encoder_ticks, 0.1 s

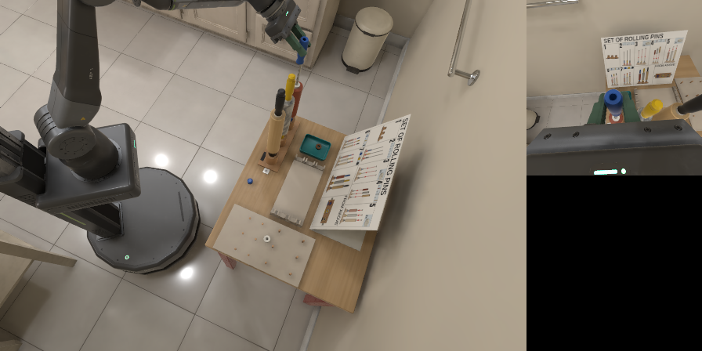R joints -21 41 69 -52 53 -96, 751 75 433, 60 -44 -67, -60 -80 0, 24. Torso joints 486. Base. Camera 454 -541 1092, 13 36 -92, 97 -24 4
1806,2510,2837,1457,2653,959,24,486,0,0,2048

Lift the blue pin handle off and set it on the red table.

1807,2468,2920,1432,2632,1004,0,486,0,0,2048
